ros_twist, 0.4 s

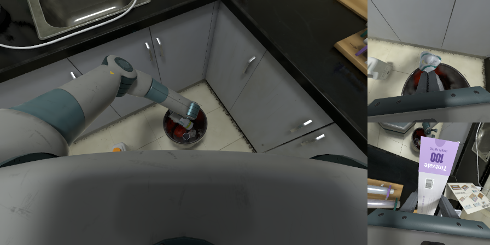R 593 -456 1060, 35 24 -91, 70 57 42, 57. L 524 70 349, 39 39 -84, 75 -66 4, 2. Base. Head 0 69. Camera 110 -2 1232, 36 0 -93, 1 -100 0

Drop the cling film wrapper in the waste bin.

right_twist: {linear: {x: 0.000, y: 0.000, z: 0.000}, angular: {x: 0.00, y: 0.00, z: 0.00}}
right_gripper: {position: 0.055}
left_twist: {linear: {x: -0.016, y: -0.025, z: -0.109}, angular: {x: 0.00, y: 0.00, z: 0.00}}
left_gripper: {position: 0.005}
cmd_vel: {linear: {x: 0.000, y: 0.000}, angular: {z: 0.000}}
head: {pan: 0.00, tilt: 0.00}
